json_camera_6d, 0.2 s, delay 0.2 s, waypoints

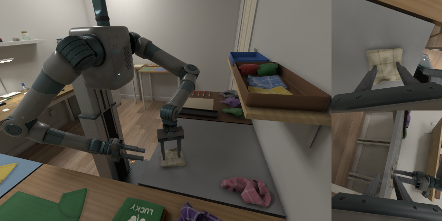R -130 245 876, 98 19 8, 21 -87 -46, 47. L 30 241 841, 5 89 46, -99 12 -12, 70. Camera 1377, -5 -89 -46
{"right": {"position": [-0.130, 0.245, 0.876], "rotation": [0.020, -0.463, 0.886, 0.205, -0.866, -0.457], "gripper": 0.047}, "left": {"position": [0.030, 0.241, 0.841], "rotation": [0.159, 0.448, -0.880, -0.986, 0.119, -0.117], "gripper": 0.070}}

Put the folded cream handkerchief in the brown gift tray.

{"right": {"position": [-0.130, 0.245, 0.876], "rotation": [0.020, -0.463, 0.886, 0.205, -0.866, -0.457], "gripper": 0.047}, "left": {"position": [0.018, 0.242, 0.844], "rotation": [0.455, 0.390, -0.801, -0.889, 0.252, -0.382], "gripper": 0.070}}
